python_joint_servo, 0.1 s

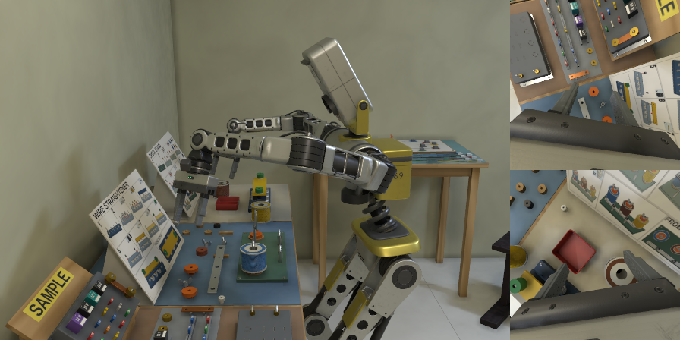R joints 113 85 -117 75 -66 72 -56, 438 -528 119, 31 29 -91, 67 -75 -1, 100. L joints 116 33 -111 76 -93 89 90, 578 271 239, 27 33 -91, 78 -63 0, 59. Torso joints 364. Base. Camera 555 1540 733, -12 -95 -28, -99 13 -2
right.servo_j([1.968, 1.484, -2.037, 1.314, -1.154, 1.260, -0.974])
right.gripper.move(0.100)
left.servo_j([2.025, 0.577, -1.939, 1.326, -1.617, 1.560, 1.571])
left.gripper.move(0.059)
torso.move(0.364)
base.move(0.000, 0.000, 0.000)

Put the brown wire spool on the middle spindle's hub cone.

right.servo_j([1.972, 1.408, -2.140, 1.075, -1.028, 1.257, -1.160])
left.servo_j([2.025, 0.577, -1.939, 1.324, -1.617, 1.561, 1.570])
